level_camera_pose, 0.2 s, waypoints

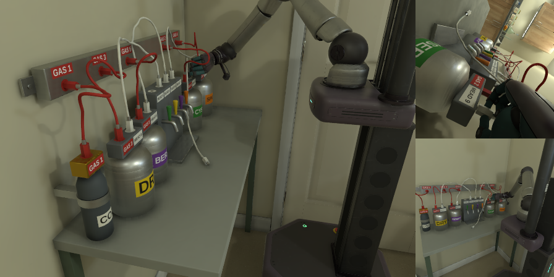R -90 281 1268, -96 25 -10, 11 0 -99, 2, tips 18 36 105, 18 59 108, 6 45 62, -10 44 56, -22 42 51. Base. Camera 508, 0 41 91, 100 0 0
R477570567404525490511500401002t500500500i500500500m500500500r500500500l500500500 B500500500

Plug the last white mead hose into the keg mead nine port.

R478573568404526490510500401000t504525483i506473481
